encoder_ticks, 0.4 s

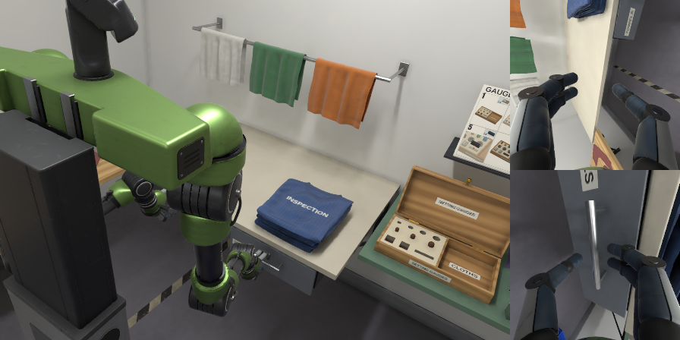R joints -16 3 67 -8 -51 22, 593 -121 724, 87 -3 -50, 50 -1 87, 35, tips 0 -27 145, 12 26 147, -12 25 146. L joints -19 -29 142 -6 -94 15, 409 158 1002, 87 -3 -50, -50 2 -87, 50, tips 0 34 145, 12 -33 147, -12 -33 146. Torso joints 678. Base. Camera -410 -595 1854, 74 41 -53, 52 -85 8
1861,2086,2809,1958,1463,2300,35,0,-27,145,12,26,147,-12,25,146,1832,1716,3668,1979,978,2223,50,0,34,145,12,-33,147,-12,-33,146,678,0,0,2048

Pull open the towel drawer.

1868,2115,2762,1959,1481,2294,36,0,-27,145,12,26,147,-12,26,146,1831,1715,3669,1978,978,2223,50,0,34,145,12,-33,147,-12,-33,146,678,0,0,2048
